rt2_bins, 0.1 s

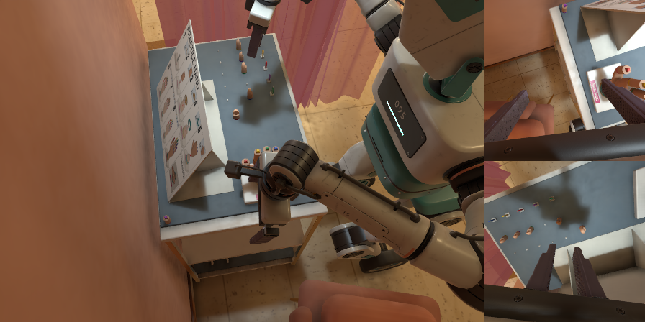R 427 -290 1025, 15 -8 -98, 49 87 0, 31. L 521 145 996, 19 -12 -98, -19 -98 8, 128. Base. Camera 594 402 1742, -8 -45 -89, -98 20 -1

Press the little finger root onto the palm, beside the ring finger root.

0 128 128 128 128 128 128 194 146 121 117 125 116 120 80 128 128 128
